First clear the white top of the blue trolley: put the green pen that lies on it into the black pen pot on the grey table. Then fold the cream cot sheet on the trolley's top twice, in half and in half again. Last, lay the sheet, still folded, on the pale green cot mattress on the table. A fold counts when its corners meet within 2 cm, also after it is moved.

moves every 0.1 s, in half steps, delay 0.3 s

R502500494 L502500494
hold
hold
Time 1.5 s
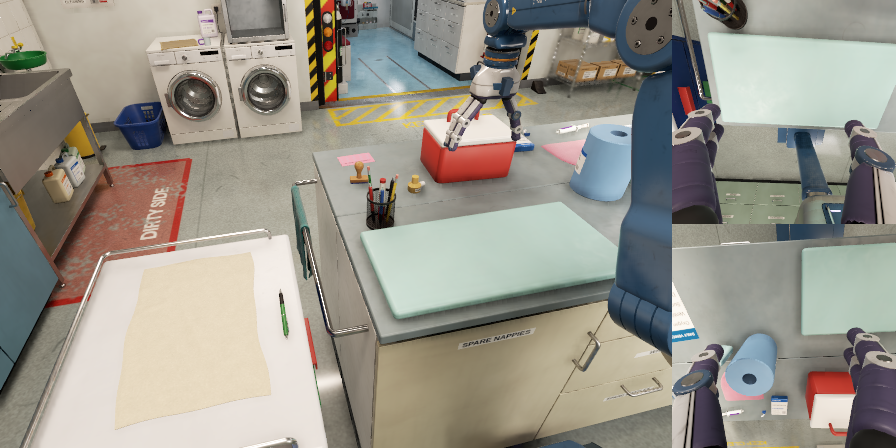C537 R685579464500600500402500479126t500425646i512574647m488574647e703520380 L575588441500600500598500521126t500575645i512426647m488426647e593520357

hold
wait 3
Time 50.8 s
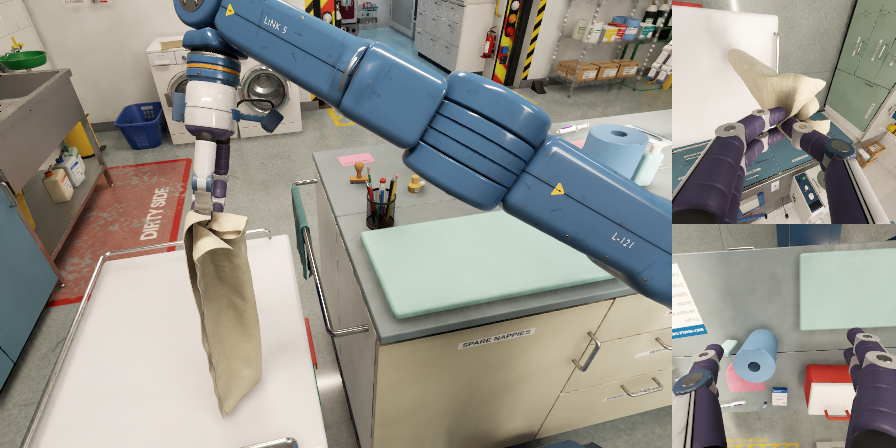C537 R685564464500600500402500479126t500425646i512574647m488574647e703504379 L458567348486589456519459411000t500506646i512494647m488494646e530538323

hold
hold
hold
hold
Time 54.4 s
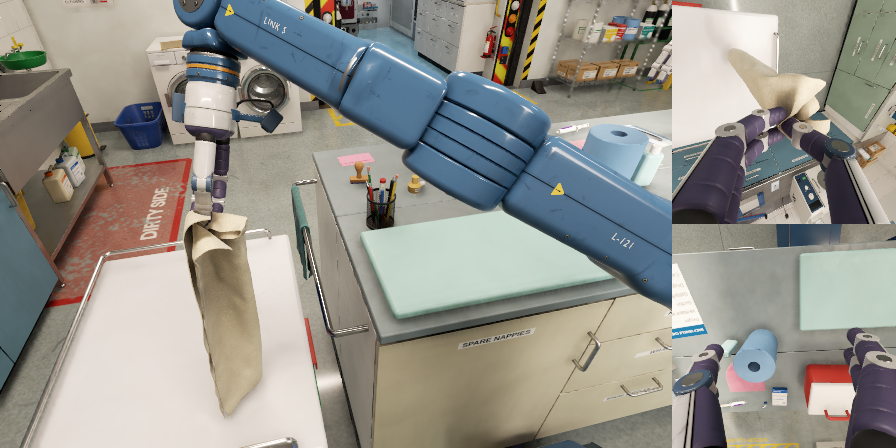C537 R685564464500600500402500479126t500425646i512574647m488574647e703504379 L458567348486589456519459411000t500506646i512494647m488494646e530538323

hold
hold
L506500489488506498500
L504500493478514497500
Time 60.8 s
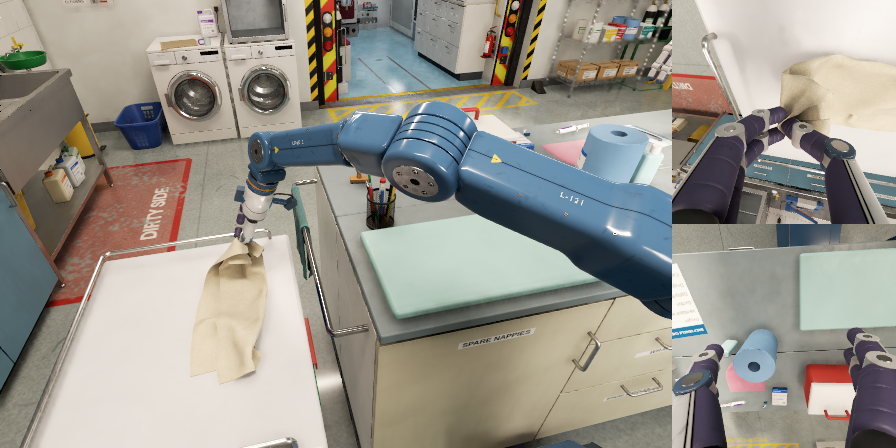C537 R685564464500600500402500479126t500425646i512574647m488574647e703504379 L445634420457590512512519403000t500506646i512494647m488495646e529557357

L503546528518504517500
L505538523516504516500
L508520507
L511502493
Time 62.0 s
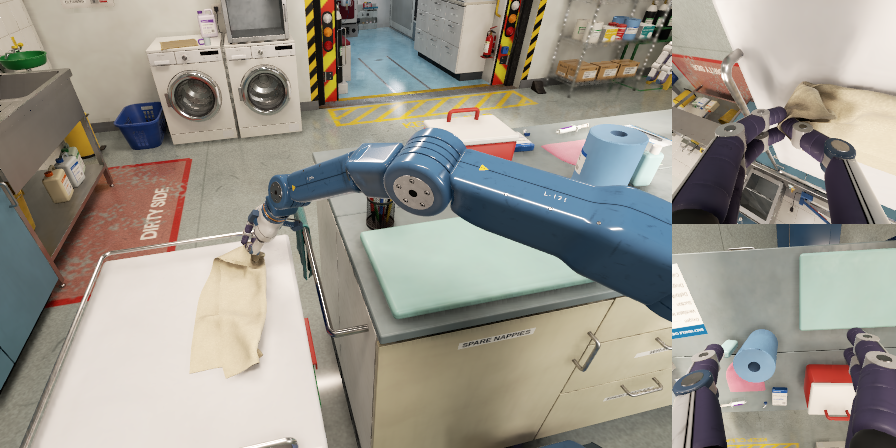C537 R685564464500600500402500479126t500425646i512574647m488574647e703504379 L443650434446579529505537407000t500506646i512494647m488494646e531567366

L511498487504500501500t500518502i500484501
L510498489504500501500t500507501i500493501m500493501
L509494486504500501500t500501500m500498500
L510464482499500496500
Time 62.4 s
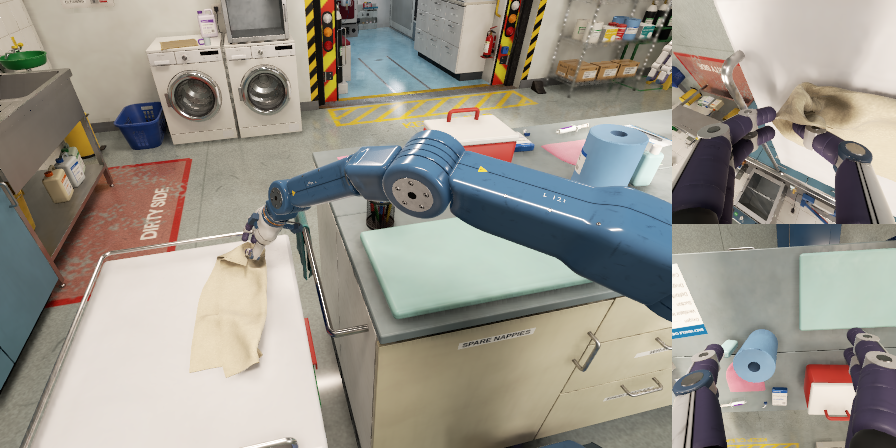C537 R685564464500600500402500479126t500425646i512574647m488574647e703504379 L443651434446578532504540408023t500521645i512481646m488481646e530568365

L512432472491500489500
L517416444479508482500
L521420412465520480500
L522440387458536481500
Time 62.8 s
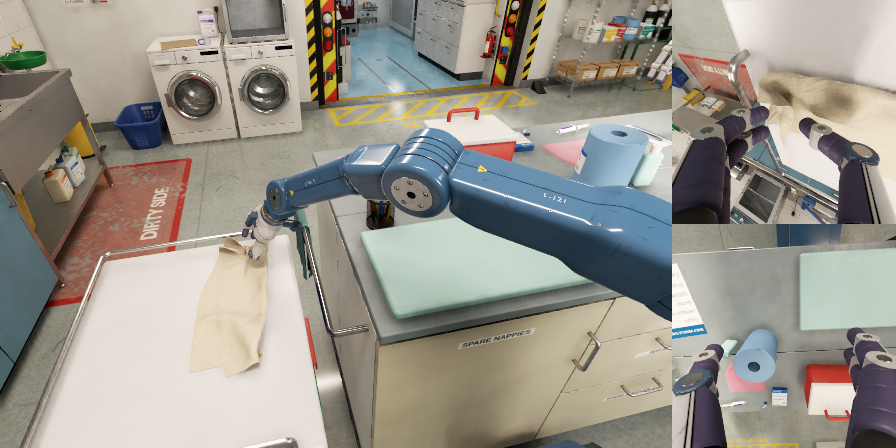C537 R685564465500600500402500479126t500425646i512574647m488574647e703504379 L443648434449579533504540409031t500525646i512476647m488477647e530567364

L520466374457550483500
L518482367459560484500
L519488363462564483500
L519496363466564482500
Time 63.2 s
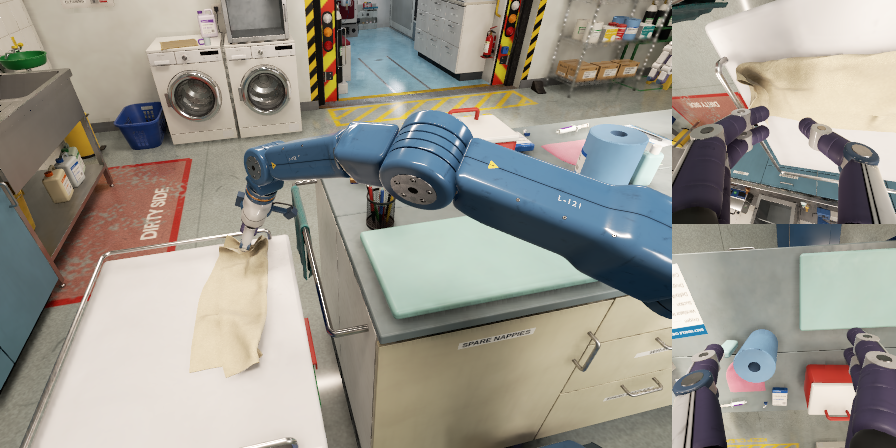C537 R685564464500600500402500479126t500425646i512574647m488574647e703504379 L446635419466592521488518402030t500524646i512477647m488477647e527557354

L520502365470566481500
L521504364474568478500
L520506365476566477500
L520508367481566476500
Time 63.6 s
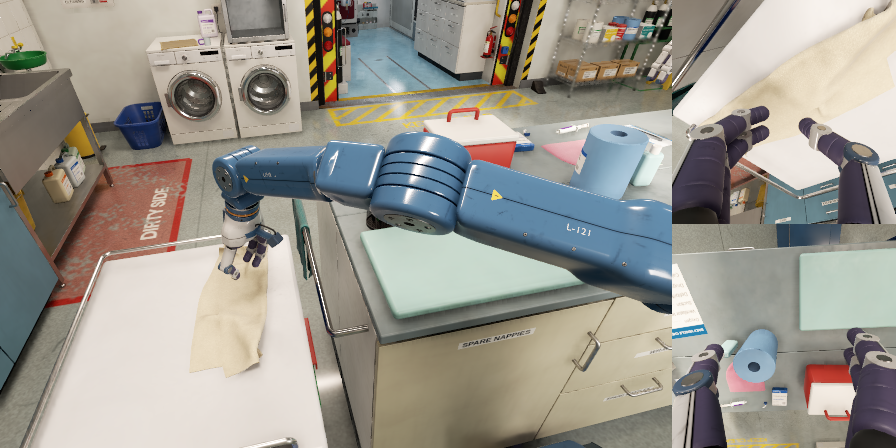C537 R685564464500600500402500479126t500425646i512574647m488574647e703505379 L450634390487599507439498421030t500524646i512477647m488477647e522558335

L522506374483562475500
L522502391486552480500
L522500417488540485500
L519496450492522491500
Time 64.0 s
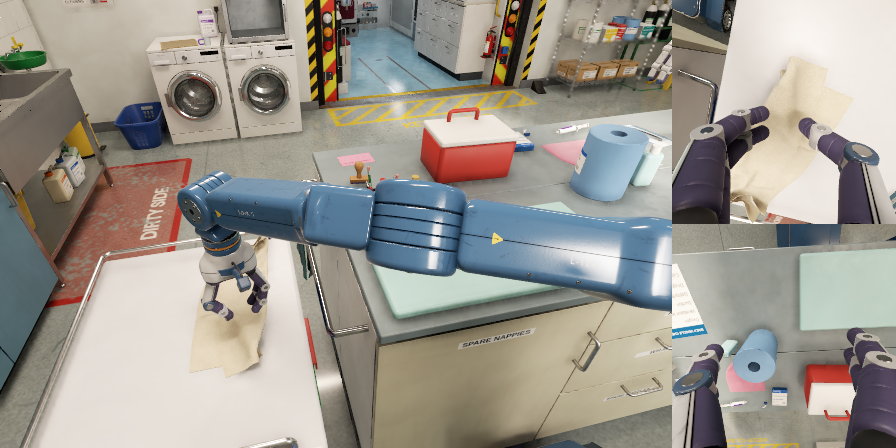C537 R685564464500600500402500479126t500425646i512574647m488574647e703504379 L452637369504600498411502454030t500524646i512477647m488477647e520563327

L515494474
hold
L515492488
hold
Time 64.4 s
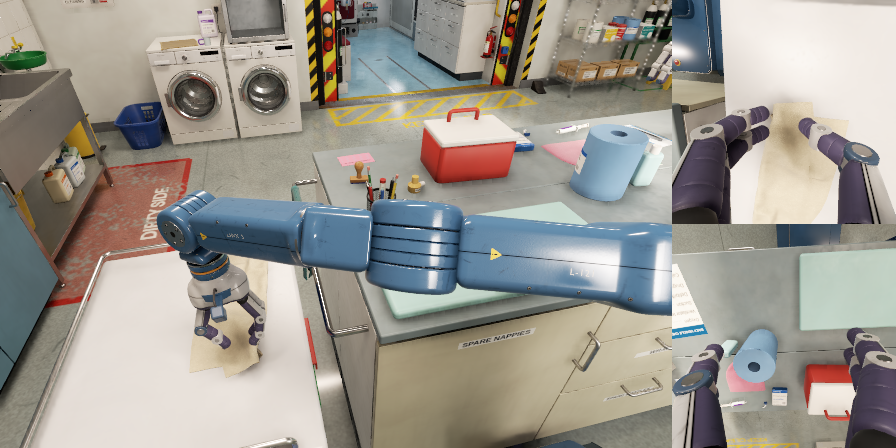C537 R685564464500600500402500479126t500425646i512574647m488574647e703504379 L453638356513599490403510476030t500524646i512477647m488477647e519567325

L515496486500502500500
L510512484504514501500
L504532482508524503500
L503544480509530503500
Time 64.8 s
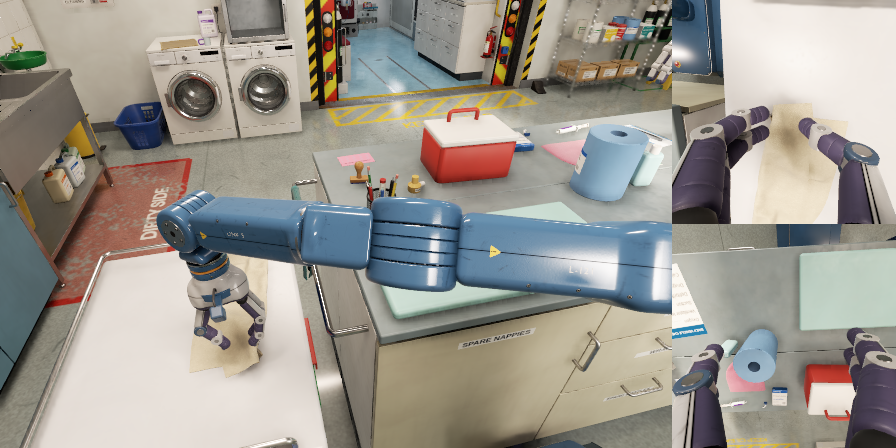C537 R685564464500600500402500479126t500425646i512574647m488574647e703504379 L453638356513599489403510476030t500524646i512477647m488477647e519567325

L503546480509528503500
L506536481508520503500
L509520486506510502500
L512514489506504502500
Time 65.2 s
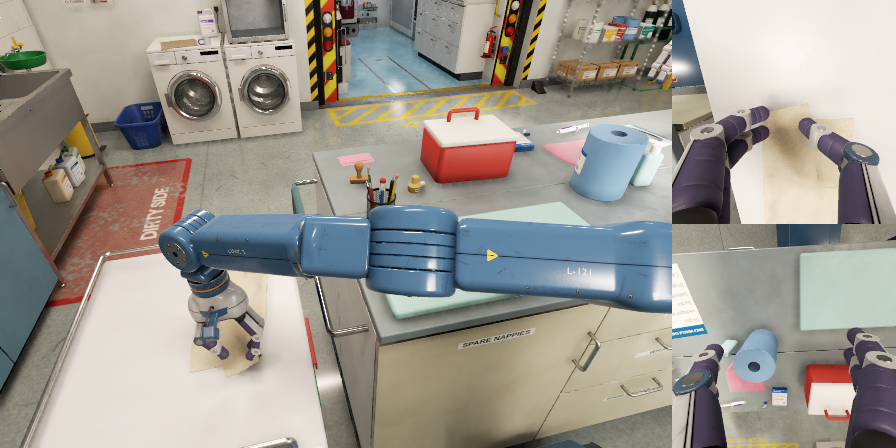C537 R685564464500600500402500479126t500425646i512574647m488574647e703504379 L451647354510599492401510495030t500524646i512477647m488477647e519569325

L513514492504502501500
L513516492504502501500
L513514492
hold
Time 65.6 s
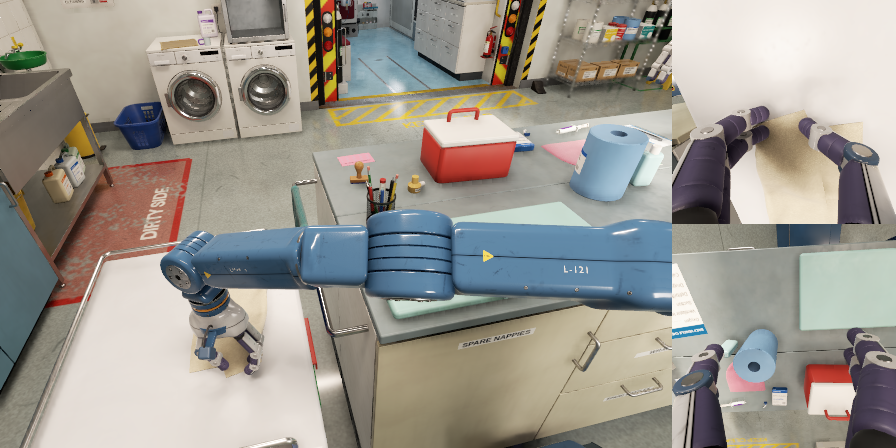C537 R685564464500600500402500479126t500425646i512574647m488574647e703504379 L450654354509600495400509502030t500524646i512477647m488477647e519572325

L516498491
hold
L514498490
hold
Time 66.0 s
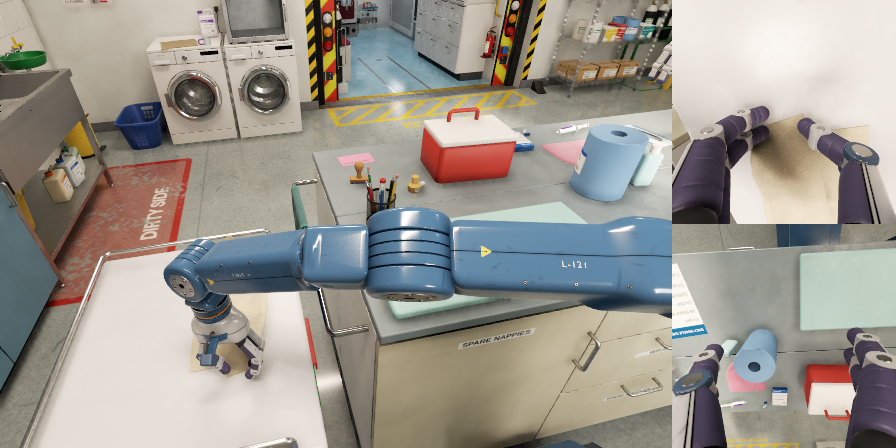C537 R685564464500600500402500479126t500425646i512574647m488574647e703504379 L450656354508600496400508503029t500523645i512477647m488477647e519573327

Lt500502501
Lt500498501i500506500m500505500
Lt500497501
Li500506500m500505500
Lt500497501i500506500m500505500
Lt500497501i500506500m500505500
Lt500497501i500506500m500505500
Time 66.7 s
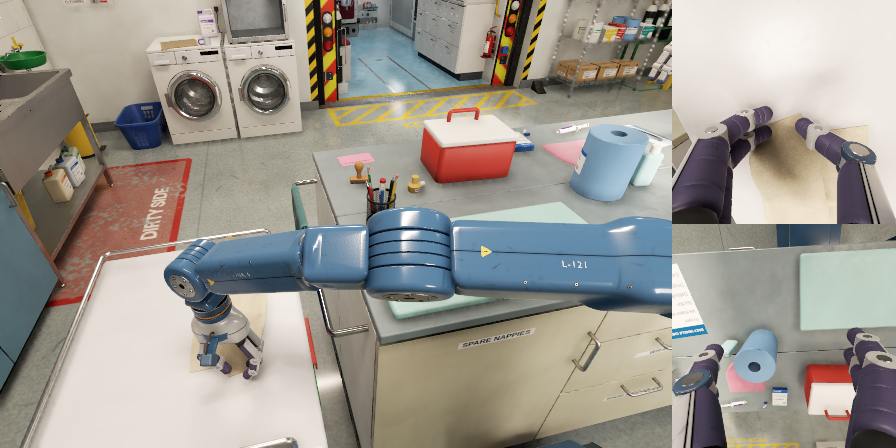C537 R685564464500600500402500479126t500425646i512574647m488574647e703504379 L450657354507600497400508503021t500519645i512482647m488481647e519573327

Lt500497501i500506500m500505500
Lt500497501i500506500m500505500
Lt500497501i500506500m500505500
Lt500497501i500506500m500505500
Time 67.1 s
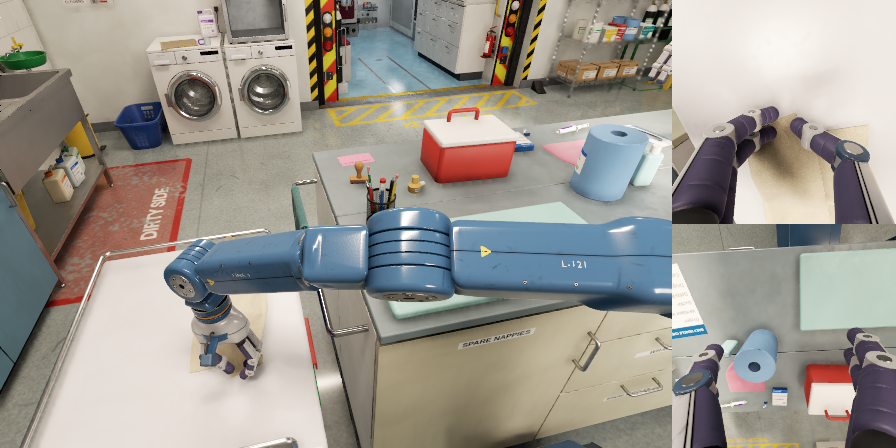C537 R685564464500600500402500479126t500425646i512574647m488574647e703504379 L450657354508600497400508503010t500514645i512488647m488486647e519573327

Lt500497501i500506500m500505500
Lt500497501i500506500m500505500
Lt500496501i500505500m500505500
Lt500496500i500504499m500505500
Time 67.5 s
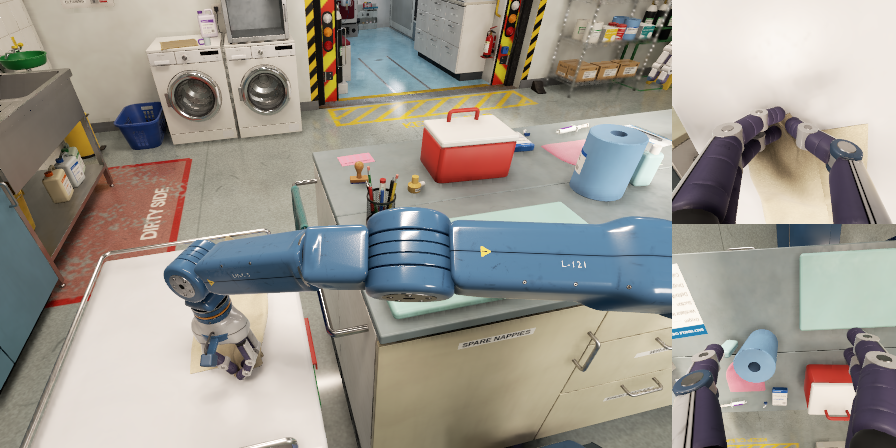C537 R685564464500600500402500479126t500425646i512574647m488574647e703504379 L450657354508600497400508503000t500509645i512494647m488491647e519573327

Lt500495500m500506500
Lt500497499i500505498m500503499
Lt500491496i500509496m500508496
Lt500484491i500513493m500513493
Lt500483491i500514493m500515493
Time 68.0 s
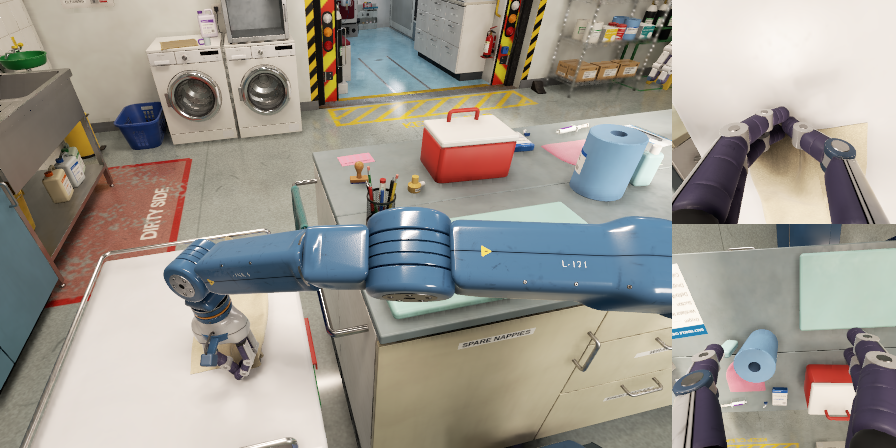C537 R685564464500600500402500479126t500425646i512574647m488574647e703504379 L450656354508600497400508503000t500506646i512497648m488495648e519573327

hold
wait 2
L515482492487496506500
L512468496475492511500
L509454499474490514500
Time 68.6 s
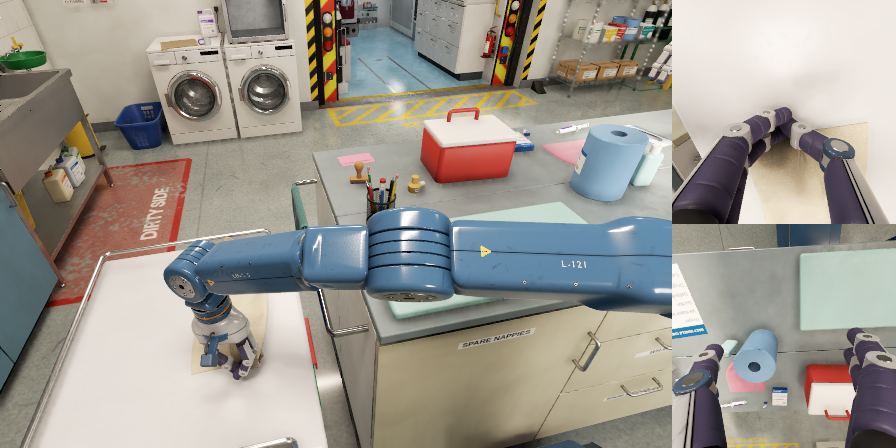C537 R685564464500600500402500479126t500425646i512574647m488574647e703504379 L450657354508600497400508503000t500505645i512500647m488496647e519573327

L507450498480490516500i500513493m500508496
L494460498491490520500
L480478495501488522500
L475498494505488523500t500503501i500497500m500495502
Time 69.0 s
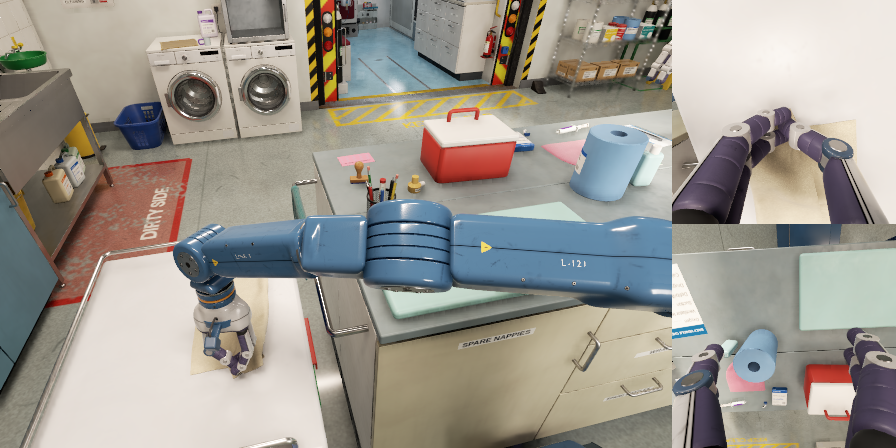C537 R684564464500600500402500479126t500425646i512574647m488574647e703505379 L449653354502599483400502498000t500503644i512499647m488502645e519570328

L477512494505490523500
L481520494504492520500t500502501
L485520493502492518500t500500501i500500499m500497501
L498508493501496511500t500501500
